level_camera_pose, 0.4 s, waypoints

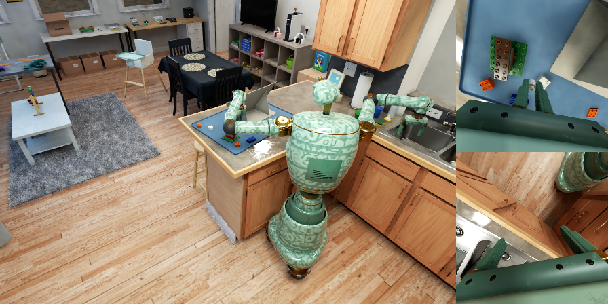R 1149 917 1417, 0 100 0, -99 0 12, 110. L 84 991 1667, 1 100 1, 58 -1 81, 14. Base. Camera 1098, 0 60 80, 100 0 0
R787729604500600500401500512110 L521748667501600501558499581014 B500500500

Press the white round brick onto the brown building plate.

L500749662501600500559500581000
